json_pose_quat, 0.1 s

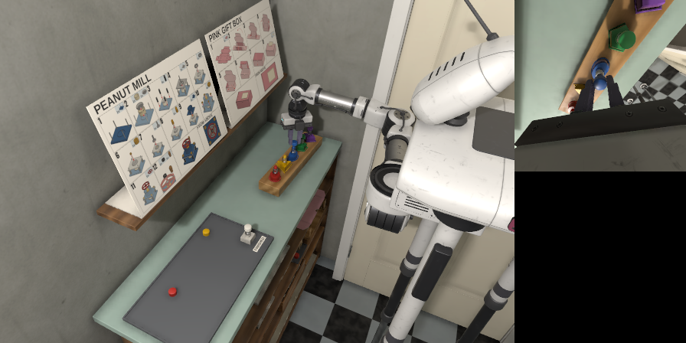R 652 -382 127, 1 0 -100, -76 -65 0, 23. Base. Camera 233 817 1015, 34 -69 -64, -90 -44 1
{"arm": {"position": [0.652, -0.382, 0.127], "rotation": [0.000, 0.907, -0.421, 0.004], "gripper": 0.023}, "base": [0.000, 0.000, 0.000]}

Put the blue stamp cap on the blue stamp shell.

{"arm": {"position": [0.653, -0.381, 0.122], "gripper": 0.000}}
